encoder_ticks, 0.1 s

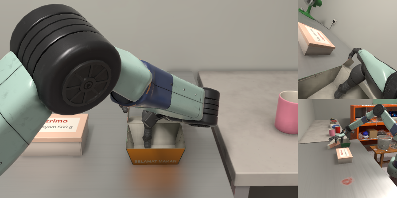R joints 111 53 23 72 53 71 -112, 145 -605 43, 51 1 -86, 85 -12 51, 96, tips 18 -27 116, 23 80 105, 4 149 106, -18 145 98, -40 123 85. Camera -427 -75 497, 62 -64 -44, -72 -70 0
3309,2655,2313,2867,2651,2860,772,96,18,-27,116,23,80,105,4,149,106,-18,145,98,-40,123,85

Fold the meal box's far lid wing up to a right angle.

3321,2645,2324,2885,2672,2856,770,96,26,-30,114,23,80,105,4,150,106,-18,144,97,-40,123,85
